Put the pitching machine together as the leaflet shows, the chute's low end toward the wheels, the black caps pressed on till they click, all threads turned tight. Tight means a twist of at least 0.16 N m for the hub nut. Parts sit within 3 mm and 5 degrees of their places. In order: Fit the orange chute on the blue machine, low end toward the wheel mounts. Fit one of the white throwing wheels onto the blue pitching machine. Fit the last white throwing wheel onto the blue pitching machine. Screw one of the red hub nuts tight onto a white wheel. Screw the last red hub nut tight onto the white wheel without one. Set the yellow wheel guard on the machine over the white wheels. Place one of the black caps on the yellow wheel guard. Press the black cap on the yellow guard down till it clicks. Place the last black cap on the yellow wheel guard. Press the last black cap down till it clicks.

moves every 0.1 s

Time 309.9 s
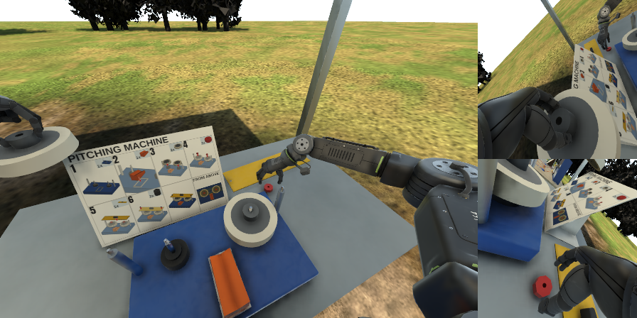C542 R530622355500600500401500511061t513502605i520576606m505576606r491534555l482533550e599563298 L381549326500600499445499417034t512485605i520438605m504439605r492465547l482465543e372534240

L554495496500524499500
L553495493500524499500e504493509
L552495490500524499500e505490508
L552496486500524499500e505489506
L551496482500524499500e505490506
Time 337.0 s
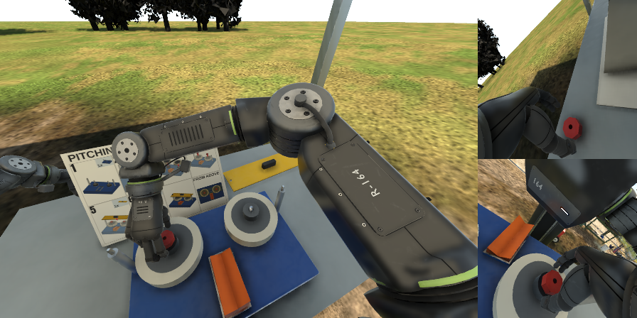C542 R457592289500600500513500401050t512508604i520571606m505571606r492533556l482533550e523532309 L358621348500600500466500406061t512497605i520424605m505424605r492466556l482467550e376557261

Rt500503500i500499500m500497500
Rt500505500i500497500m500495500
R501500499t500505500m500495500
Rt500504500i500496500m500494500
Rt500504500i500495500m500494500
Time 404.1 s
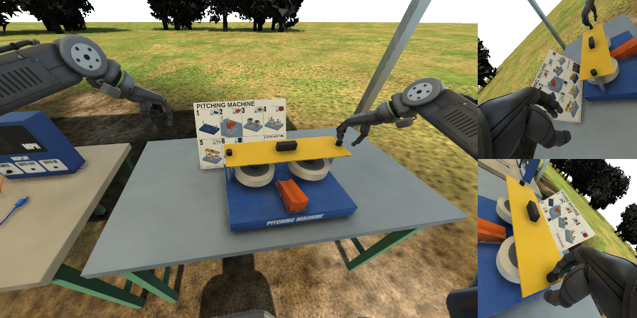C542 R593579364498600502427497568030t513517605i517560605m504559604r489562602l477564592e617552278 L442558356500600500432500426030t513482605i520439606m505439605r492466555l482467550e391529276

R501493499t500487500i503519500m500520502r500514500l500513499
R500487501t500483500i503526499m500525501r500516500l500515497
R498481505i500517499m500524499
R496474513i498504500m500506499r500506500e487487519
R495469522i498496501m500497500e479479529
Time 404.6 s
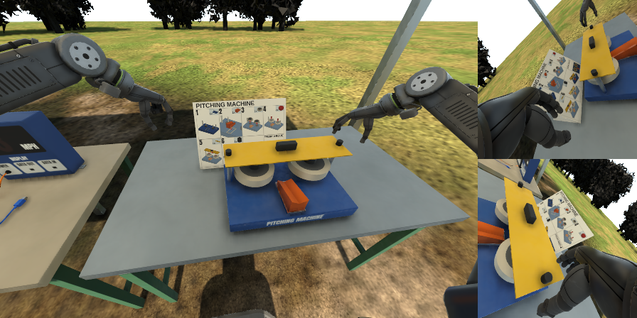C542 R593574365499600500427499568075t512498605i519585605m504588605r489580602l477581589e614550280 L442558355500600500432500426030t513482605i520439606m505439605r492466555l482467550e390529275

R494469530m500493500e471474537
R495472531e468472535
R496479525500500499500i500499500e471475527
R497484516e477480519
R499491507e486489511
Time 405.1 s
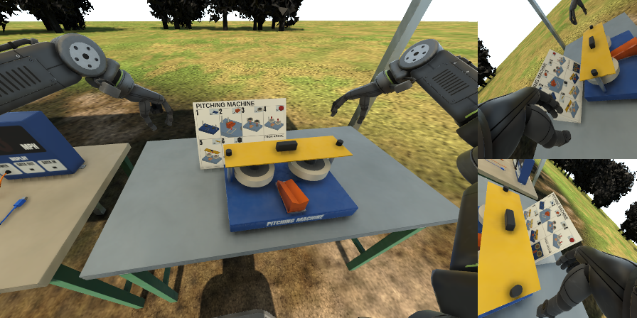C542 R591563377500600499427500568071t512498605i518581606m504581605r489581602l477581589e603540292 L442558355500600500432500426030t513482605i520439606m505439605r492466555l482467550e390529275

R499495502e493495506
hold
hold
hold
hold
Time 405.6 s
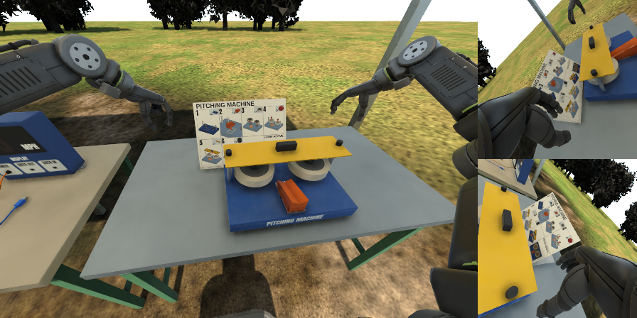C542 R591562378500600500427500568071t512498605i518581606m504581605r489581602l477581589e602538293 L442558355500600500432500426030t513482605i520439606m505439605r492466555l482467550e390529275

hold
hold
hold
hold
hold
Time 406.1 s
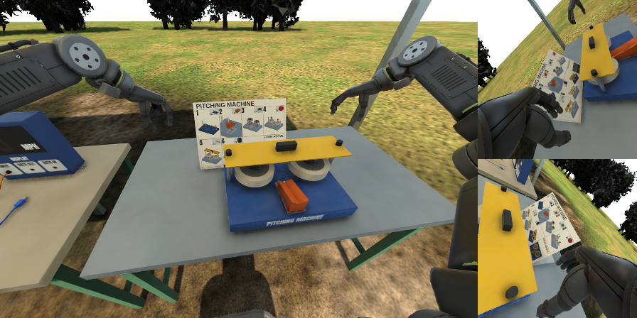C542 R591562378500600500427500568071t512498605i518581606m504581605r489581602l477581589e602538293 L442558355500600500432500426030t513482605i520439606m505439605r492466555l482467550e390529275

done
